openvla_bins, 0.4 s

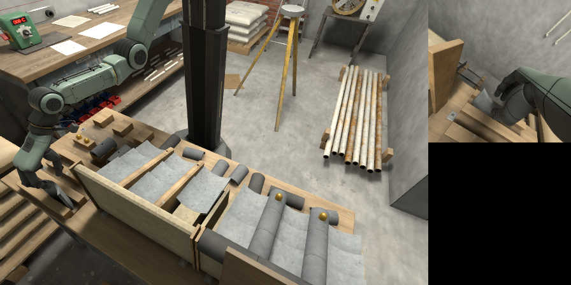R -545 119 755, -3 69 72, -46 63 -62, 29, tips 19 32 149, 30 81 150, 8 80 150, -13 48 80. Base. Camera 788, 3 -69 -72

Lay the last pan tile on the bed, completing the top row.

122 133 130 128 128 128 65 128 128 128 128 128 128 128 128 128 128 128 128 128 128 128
